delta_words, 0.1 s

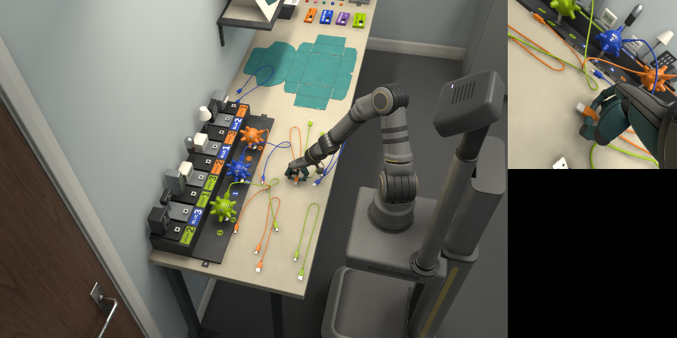R 59 1488 1178, -5 99 -16, -95 0 30, 5, tips 15 26 90, 16 50 92, 5 36 56. Base. Camera 1491, -5 77 64, 100 7 0

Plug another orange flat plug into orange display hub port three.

R right 1 up 44 away 1 tipaway 0 close 5t500505498i500495497m500500498 B500500500
